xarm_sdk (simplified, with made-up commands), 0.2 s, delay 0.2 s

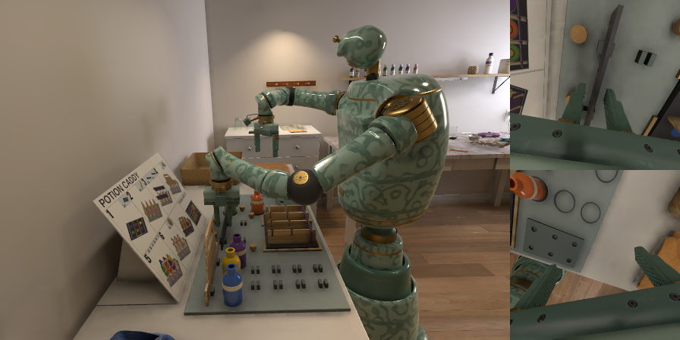R 414 -214 204, 0 0 -100, 57 -82 0, 110. L 572 116 51, 0 0 -100, -100 1 0, 28. Base. Camera 470 970 496, -1 -95 -30, -100 1 -3
right.set_servo_cartesian([413.6, -214.5, 204.5, 179.9, -0.2, 34.8])
right.set_gripper_position(850)
left.set_servo_cartesian([571.6, 115.7, 50.7, 179.8, -0.1, -90.5])
left.set_gripper_position(216)
base.move(0.0, 0.0, 0.0)

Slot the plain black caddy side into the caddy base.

right.set_servo_cartesian([413.3, -213.9, 204.9, 179.9, -0.3, 34.8])
left.set_servo_cartesian([572.2, 115.3, 43.0, 180.0, -0.2, -90.5])
base.move(0.2, -0.1, 0.0)
